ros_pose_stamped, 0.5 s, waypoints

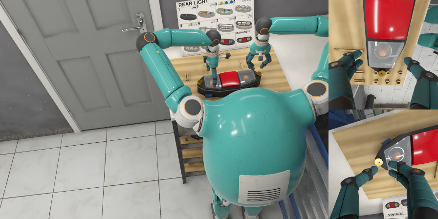R 393 -121 1022, 0 0 -100, 17 99 0, 23, tips 0 -21 145, 12 19 146, -12 19 146. L 389 96 994, -2 1 -100, -100 -2 2, 96, tips 0 57 146, 12 -56 147, -12 -56 147. Base. Camera -637 251 2099, 61 7 -79, -5 -99 -12
right_pose: {position: {x: 0.3930, y: -0.1209, z: 1.0219}, orientation: {x: 0.083, y: 0.997, z: 0.001, w: 0.002}}
right_gripper: {position: 0.0228}
right_thumb: {thumb_x: 0.0000, thumb_y: -0.0206, thumb_z: 0.1448}
right_index: {index_x: 0.0115, index_y: 0.0193, index_z: 0.1463}
right_middle: {middle_x: -0.0115, middle_y: 0.0194, middle_z: 0.1462}
left_pose: {position: {x: 0.3887, y: 0.0958, z: 0.9943}, orientation: {x: 0.714, y: -0.700, z: -0.008, w: 0.004}}
left_gripper: {position: 0.0959}
left_thumb: {thumb_x: 0.0000, thumb_y: 0.0569, thumb_z: 0.1460}
left_index: {index_x: 0.0115, index_y: -0.0561, index_z: 0.1467}
left_middle: {middle_x: -0.0115, middle_y: -0.0560, middle_z: 0.1470}
base: {forward: 0.0000, left: 0.0000, turn_left: 0.000}

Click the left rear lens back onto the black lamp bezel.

right_pose: {position: {x: 0.3900, y: -0.0648, z: 0.9990}, orientation: {x: -0.008, y: 1.000, z: 0.001, w: 0.002}}
right_gripper: {position: 0.0250}
right_thumb: {thumb_x: 0.0000, thumb_y: -0.0217, thumb_z: 0.1448}
right_index: {index_x: 0.0115, index_y: 0.0203, index_z: 0.1463}
right_middle: {middle_x: -0.0115, middle_y: 0.0208, middle_z: 0.1461}
left_pose: {position: {x: 0.3884, y: 0.0959, z: 0.9947}, orientation: {x: 0.714, y: -0.700, z: -0.008, w: 0.004}}
left_gripper: {position: 0.0963}
left_thumb: {thumb_x: 0.0000, thumb_y: 0.0571, thumb_z: 0.1460}
left_index: {index_x: 0.0115, index_y: -0.0554, index_z: 0.1464}
left_middle: {middle_x: -0.0115, middle_y: -0.0564, middle_z: 0.1470}
